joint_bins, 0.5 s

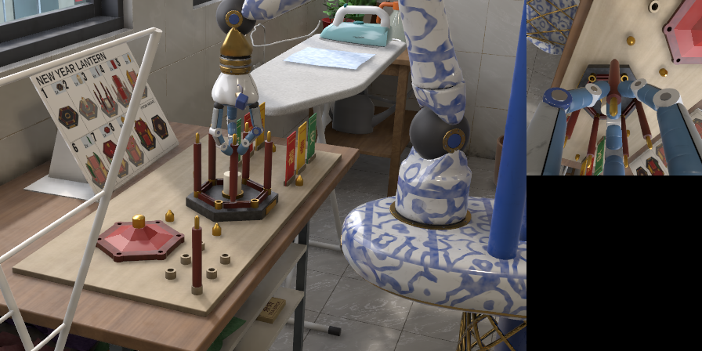R joints -28 10 -22 109 5 62 15, 448 57 183, 0 1 -100, 98 -20 0, 12, tips 0 -14 146, 12 6 146, -12 6 146. Torso joints 465. Base. Camera 187 1442 671, 14 -92 -36, -99 -16 3

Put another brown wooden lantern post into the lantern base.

147 119 117 146 125 119 99 0 128 128 128 128 128 128 128 128 128 128 128 128 128
